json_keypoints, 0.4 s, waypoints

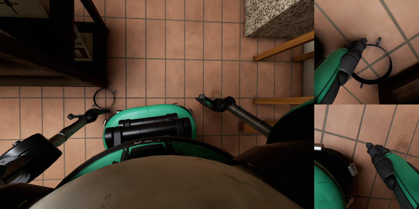R 156 -308 210, -60 34 -72, 63 -36 -69, 30, tips 56 104 74, 27 143 97, 4 153 102, -17 145 98, -39 123 85. L 305 321 88, 82 -9 -57, 57 -6 82, 30, tips 56 -104 74, 27 -144 97, 4 -153 102, -18 -145 98, -40 -122 85. Base. Head -8 62. Camera 249 -9 962, -2 -7 -100, -12 -99 7
{"right": {"points": [228.6, -348.3, 297.3, 140.7, -299.1, 227.6, 171.8, -317.0, 193.4], "thumb": [55.7, 103.6, 74.5], "index": [26.8, 143.3, 96.8], "middle": [4.2, 153.2, 101.7], "ring": [-17.3, 144.8, 97.7], "little": [-39.5, 122.7, 85.3]}, "left": {"points": [207.0, 332.8, 156.0, 318.9, 319.9, 107.9, 290.8, 323.0, 67.2], "thumb": [55.8, -103.7, 74.2], "index": [27.0, -143.7, 96.8], "middle": [4.0, -152.8, 102.3], "ring": [-18.0, -144.8, 97.8], "little": [-39.6, -122.4, 85.4]}, "base": [0.0, 0.0, 0.000], "head": [-0.141, 1.081]}

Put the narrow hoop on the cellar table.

{"right": {"points": [228.5, -348.4, 297.3, 140.7, -299.1, 227.5, 171.7, -317.1, 193.4], "thumb": [56.1, 103.4, 74.5], "index": [27.2, 143.4, 96.4], "middle": [5.0, 153.1, 101.8], "ring": [-17.2, 144.5, 98.0], "little": [-39.4, 122.6, 85.6]}, "left": {"points": [218.1, 336.1, 154.8, 329.7, 322.5, 106.3, 301.6, 325.9, 65.8], "thumb": [55.9, -103.5, 74.2], "middle": [4.0, -152.5, 102.3], "ring": [-18.0, -144.7, 97.8]}, "base": [0.0, -0.2, 0.000]}
